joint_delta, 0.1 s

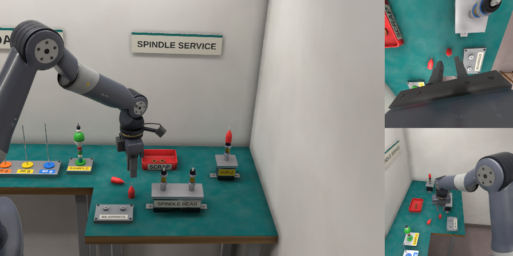R joints -19 41 84 0 56 22, 507 156 101, -1 0 -100, -5 -100 0, 30. Torso joints 490. Base. Camera 186 -1042 921, 34 81 -48, 93 -36 6

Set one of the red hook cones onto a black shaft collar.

R500520509502470499500 B500500500
